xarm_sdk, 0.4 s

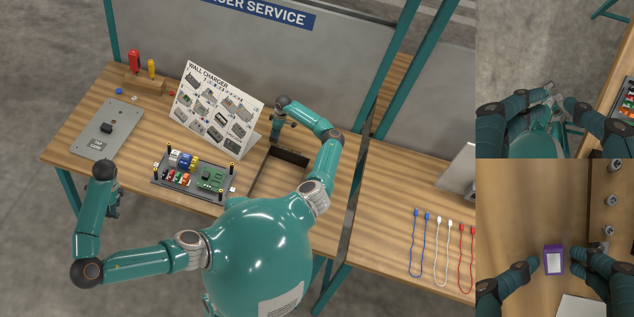R 529 -427 21, 0 0 -100, -71 71 0, 36, tips 0 -27 145, 12 26 146, -12 26 146. L 290 396 314, 0 -1 -100, 83 -56 1, 21, tips 0 19 146, 12 -19 146, -12 -18 147. Base. Camera -543 473 1737, 49 -32 -81, -45 -89 8
right.set_servo_cartesian([529.0, -426.8, 20.9, 179.9, 0.1, -135.1])
right.set_gripper_position(243)
right.move_thumb(0.0, -27.2, 145.4)
right.move_index(11.5, 25.9, 146.2)
right.move_middle(-11.5, 26.0, 146.4)
left.set_servo_cartesian([290.5, 395.6, 314.2, 179.6, 0.1, 56.0])
left.set_gripper_position(139)
left.move_thumb(0.0, 19.1, 145.5)
left.move_index(11.5, -18.7, 146.2)
left.move_middle(-11.5, -18.4, 146.8)
base.move(0.0, 0.0, 0.0)

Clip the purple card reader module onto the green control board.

right.set_servo_cartesian([529.0, -426.8, 21.0, 179.9, 0.1, -135.1])
right.set_gripper_position(88)
right.move_thumb(0.0, -14.6, 145.4)
right.move_index(11.5, 14.5, 146.2)
right.move_middle(-11.5, 13.5, 146.4)
left.set_servo_cartesian([290.6, 395.7, 314.1, 179.6, 0.1, 56.0])
left.set_gripper_position(136)
left.move_thumb(0.0, 19.5, 146.3)
left.move_index(11.5, -18.9, 146.3)
left.move_middle(-11.5, -18.6, 146.4)
base.move(0.1, 0.0, 0.0)
